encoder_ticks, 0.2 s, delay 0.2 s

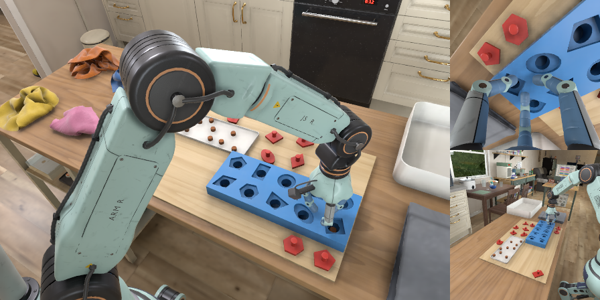R joints 37 22 99 5 51 -61, 371 -303 872, -5 -2 -100, 93 35 -5, 30, tips 0 -23 147, 20 12 146, -19 11 146. Torso joints 172. Base. Camera -78 -353 1526, 57 40 -71, 50 -86 -8
2471,2304,3173,2108,2633,1358,30,0,-23,147,20,12,146,-19,11,146,172,0,0,2048

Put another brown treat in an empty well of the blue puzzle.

2337,2267,3202,2092,2629,1442,30,0,-23,147,19,11,146,-19,11,146,172,0,0,2048
